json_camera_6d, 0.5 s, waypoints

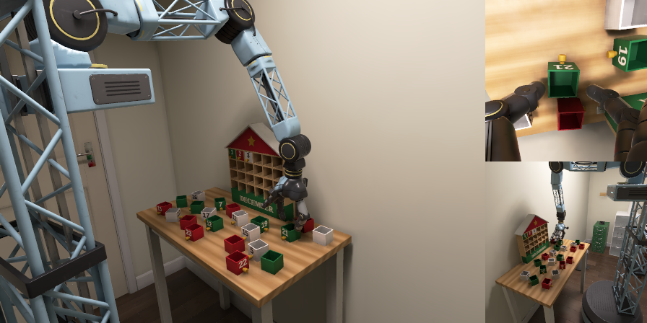R 174 213 1084, 0 93 36, -53 -31 79, 60, tips 0 -43 176, 30 122 160, 0 40 178, -30 123 159. Camera 562, -7 -97 -25
{"arm": {"position": [0.174, 0.213, 1.084], "rotation": [-0.849, 0.194, -0.491, -0.528, -0.307, 0.792], "gripper": 0.060, "thumb": [0.000, -0.043, 0.176], "index": [0.030, 0.122, 0.160], "middle": [0.000, 0.040, 0.178], "ring": [-0.030, 0.123, 0.159]}}

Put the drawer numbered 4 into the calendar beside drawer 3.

{"arm": {"position": [0.176, 0.245, 1.092], "rotation": [-0.849, 0.194, -0.491, -0.528, -0.307, 0.792], "gripper": 0.060, "thumb": [0.000, -0.043, 0.176], "index": [0.030, 0.126, 0.156], "middle": [0.000, 0.041, 0.178], "ring": [-0.030, 0.125, 0.156]}}
